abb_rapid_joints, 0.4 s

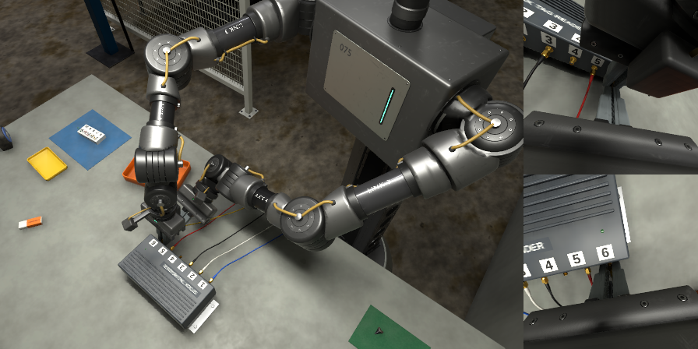R joints 89 9 -114 71 -61 -3 -43, 633 -117 898, 20 0 -98, 28 -96 5, 8. L joints 58 -14 -99 65 -10 -86 -50, 603 -124 899, 87 12 -48, 27 -93 26, 2. Torso joints 805. Base. Camera 668 385 1786, -34 -48 -81, -82 57 0
T_ROB_R: MoveAbsJ [88.6,9.0,-114.3,70.5,-61.0,-3.3,-43.5], vmax, fine, tool0;
T_ROB_R: g_MoveTo 7.7;
T_ROB_L: MoveAbsJ [58.4,-13.5,-99.4,65.2,-10.4,-85.5,-49.7], vmax, fine, tool0;
T_ROB_L: g_MoveTo 1.5;
Set_torso [804.9];
Set_base [0.0,0.0,0.0];

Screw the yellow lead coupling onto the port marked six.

T_ROB_R: MoveAbsJ [79.3,24.0,-103.3,64.5,-43.7,23.4,-56.8], vmax, fine, tool0;
T_ROB_R: g_MoveTo 0.0;
T_ROB_L: MoveAbsJ [58.5,-13.2,-99.5,65.7,-10.3,-85.7,-49.6], vmax, fine, tool0;
T_ROB_L: g_MoveTo 0.3;
